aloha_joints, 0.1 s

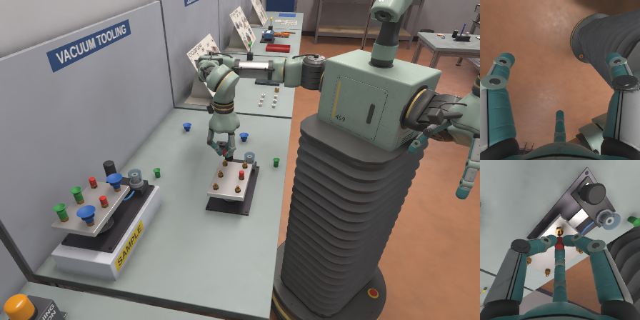R joints 88 52 -77 121 -129 125 61, 416 -241 144, 0 0 -100, -81 58 0, 11, tips 0 -14 145, 11 6 145, -12 6 145. L joints 134 69 -86 127 -110 152 -85, 268 326 346, 0 0 -100, 0 -100 0, 142, tips 0 82 147, 71 -41 147, -71 -41 147. Torso joints 371. Base. Camera 904 443 700, -51 -64 -57, -78 62 1
[2.344, 1.196, -1.492, 2.211, -1.919, 2.650, -1.478, 1.00, 0.000, 0.082, 0.147, 0.071, -0.041, 0.147, -0.071, -0.041, 0.147, 1.527, 0.908, -1.346, 2.116, -2.258, 2.176, 1.070, 0.07, 0.000, -0.014, 0.145, 0.011, 0.006, 0.145, -0.012, 0.006, 0.145, 0.371, 0.000, 0.000, 0.000]

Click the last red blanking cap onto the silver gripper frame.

[2.344, 1.196, -1.493, 2.211, -1.920, 2.650, -1.478, 1.00, 0.000, 0.082, 0.147, 0.071, -0.041, 0.147, -0.071, -0.041, 0.147, 1.505, 0.915, -1.367, 2.121, -2.265, 2.136, 1.002, 0.00, 0.000, -0.003, 0.140, -0.001, -0.001, 0.137, 0.001, -0.002, 0.138, 0.371, 0.000, 0.000, 0.000]
